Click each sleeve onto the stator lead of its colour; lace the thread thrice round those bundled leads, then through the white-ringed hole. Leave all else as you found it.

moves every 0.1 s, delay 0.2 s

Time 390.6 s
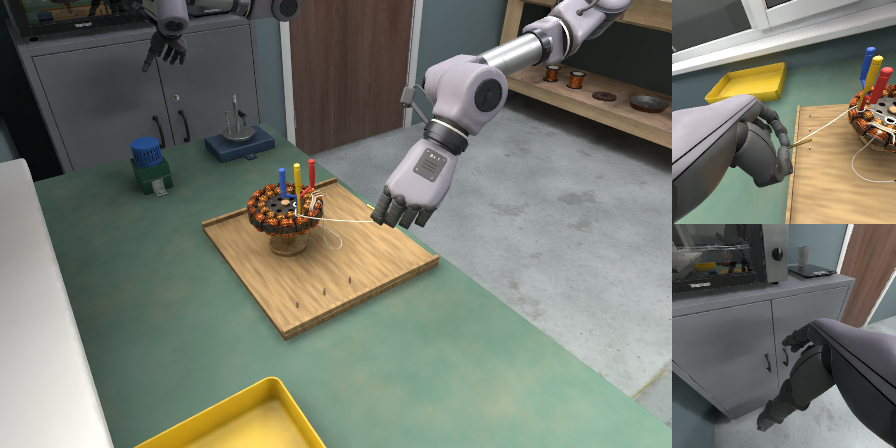C535 R372602588443582506510500599096t515488623i526605624m505606625r484606622l460602603e461566611 L520604402474595518548496588000t515462608i521450610m505456565r488458558l472460552e608538465

L482500559
L475500551
L471500540
L468500534i500504498
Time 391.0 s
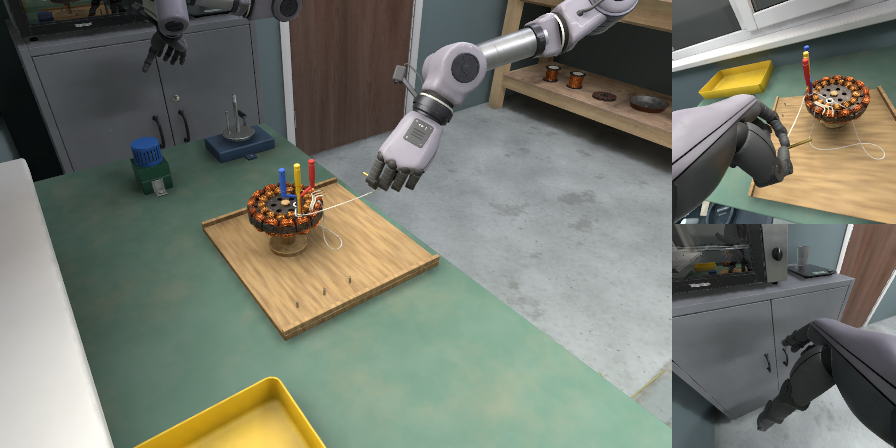C535 R372602588443582506510500599096t515488623i526605624m505606625r484606622l460602603e461566610 L517604430474595518548496588000t515462608i521450610m505456565r488458558l472460552e612548484

L465500528i500503498
L459500525t500497499m500500501r500500501l500501501
L453500519m500500502r500500502l500501502
L445500514
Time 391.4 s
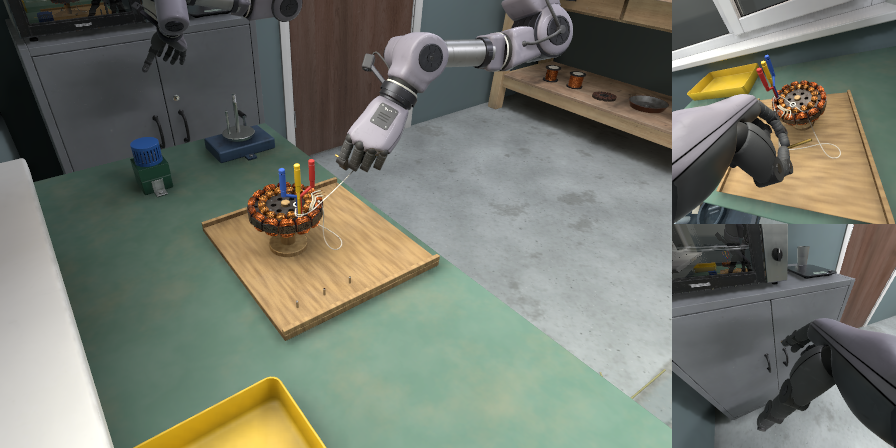C535 R372602588443582506510500599096t515488623i526605624m505606625r484606622l460602603e461566610 L505604442474595518548496588000t515462608i521450610m505456565r488458558l472460552e598563500

L438500506m500500502
L436500496
L437499482
L442499471
